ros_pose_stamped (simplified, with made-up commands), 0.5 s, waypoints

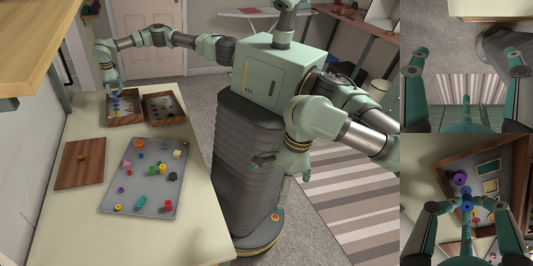R 378 -686 85, 0 1 -100, -26 96 1, 21, tips 0 -17 147, 17 10 146, -17 9 147. L 364 268 240, 0 0 -100, 0 -100 0, 142, tips 0 82 147, 71 -41 147, -71 -41 147. Base. Camera 802 389 764, -53 -53 -66, -72 69 3
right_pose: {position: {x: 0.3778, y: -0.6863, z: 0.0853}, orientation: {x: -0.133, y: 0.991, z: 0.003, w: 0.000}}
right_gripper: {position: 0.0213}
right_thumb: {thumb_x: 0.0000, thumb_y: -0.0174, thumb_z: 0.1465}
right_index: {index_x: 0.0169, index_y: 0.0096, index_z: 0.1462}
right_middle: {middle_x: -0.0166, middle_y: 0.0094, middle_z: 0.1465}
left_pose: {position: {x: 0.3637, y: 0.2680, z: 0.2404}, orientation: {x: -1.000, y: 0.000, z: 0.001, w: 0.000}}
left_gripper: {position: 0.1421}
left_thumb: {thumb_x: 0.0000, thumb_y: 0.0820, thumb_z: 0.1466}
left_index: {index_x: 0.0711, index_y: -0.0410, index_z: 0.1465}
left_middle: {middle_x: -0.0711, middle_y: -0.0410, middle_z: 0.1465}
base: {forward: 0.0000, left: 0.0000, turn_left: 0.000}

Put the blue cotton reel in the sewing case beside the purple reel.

right_pose: {position: {x: 0.3772, y: -0.6899, z: 0.0754}, orientation: {x: -0.132, y: 0.991, z: -0.001, w: 0.000}}
right_gripper: {position: 0.0065}
right_thumb: {thumb_x: 0.0000, thumb_y: -0.0104, thumb_z: 0.1435}
right_index: {index_x: 0.0068, index_y: 0.0046, index_z: 0.1422}
right_middle: {middle_x: -0.0066, middle_y: 0.0034, middle_z: 0.1415}
left_pose: {position: {x: 0.3634, y: 0.2682, z: 0.2405}, orientation: {x: -1.000, y: 0.000, z: 0.000, w: 0.000}}
base: {forward: -0.0001, left: 0.0000, turn_left: 0.000}
